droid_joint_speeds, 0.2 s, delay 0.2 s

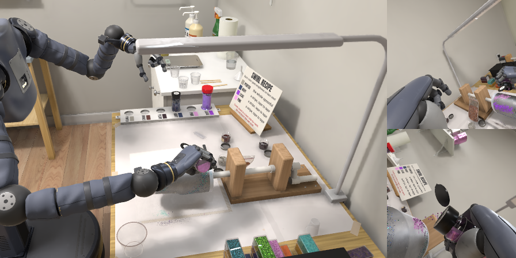R joints 27 53 -25 82 -46 18 78, 682 -356 177, 81 12 -58, 42 58 70, 0, tips 15 40 121, 21 48 123, 4 42 120, -13 48 122, -29 46 107. L joints 49 21 -35 117 39 -66 33, 558 -18 332, 32 -52 -79, -74 38 -56, 47, tips 15 -4 123, 15 -89 124, 6 -43 74, -10 -41 66, -21 -39 60. Torso joints 662. Base. Camera 479 -1081 811, 17 81 -56, 98 -19 3

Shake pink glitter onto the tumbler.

[-0.34, 0.13, 0.20, 0.29, 0.07, -0.10, -0.02, 1.00, -0.005, 0.002, 0.000, -0.001, -0.006, -0.007, 0.000, 0.000, 0.000, 0.000, 0.000, 0.000, 0.000, 0.000, 0.000, 0.01, 0.00, 0.00, 0.00, 0.01, -0.01, 0.00, 0.51, 0.000, 0.000, 0.000, 0.000, 0.000, 0.000, 0.000, 0.000, 0.000, 0.000, 0.000, 0.000, 0.000, 0.000, 0.000, -0.004, 0.000, 0.000, 0.00]
